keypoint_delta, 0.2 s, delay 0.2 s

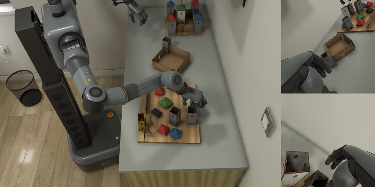R 172 1065 796, 0 100 0, 99 0 -11, 57, tips 16 10 124, 27 84 125, 6 84 124, -13 40 67. L -105 1041 1467, 1 100 0, -86 0 51, 45, tips 17 -16 123, 26 -78 124, 6 -78 124, -15 -78 121. Base. Camera 1232, -6 77 64, 100 8 0

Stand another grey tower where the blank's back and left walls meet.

R499530501504499498495500499t500500500i500500500m500500500r500500500 L500500500496500502504500498t500500500i500500500m500500500r500499500 B500500500
